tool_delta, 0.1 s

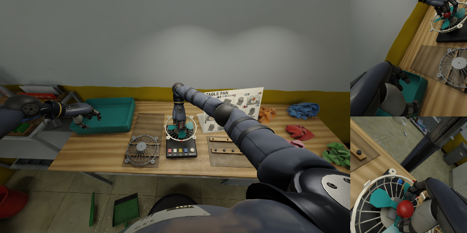R 39 603 434, -2 100 1, 8 1 -100, 52, tips 15 13 125, 24 80 125, 6 80 125, -10 40 66, -21 39 59. L -392 447 331, -7 100 5, -58 0 -82, 26, tips 15 -19 124, 15 -76 125, 6 -44 74, -10 -40 66, -21 -39 60. Camera 752, 0 77 64, 100 0 0

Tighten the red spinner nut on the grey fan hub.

R500499500500500500501t500499500i500499501m500501501r500500500l501500500 L500500500500500500501t500500500i500500500m500500500r500500500l500500500
